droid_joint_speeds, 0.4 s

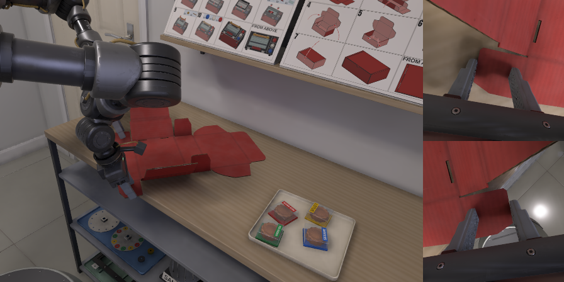R joints 82 10 -127 116 -61 -44 24, 425 -115 817, 36 3 -93, -15 -98 -9, 46. L joints 81 33 -123 112 -42 -37 -30, 477 202 817, 33 -12 -94, -16 -98 8, 46. Torso joints 795. Base. Camera 268 -829 1417, 42 74 -52, 89 -46 7

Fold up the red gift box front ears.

[0.11, -0.05, 0.06, 0.12, -0.16, 0.08, 0.21, 0.59, 0.11, -0.01, 0.04, 0.12, -0.16, 0.02, 0.17, 0.59, 0.000, 0.000, 0.000, 0.000]
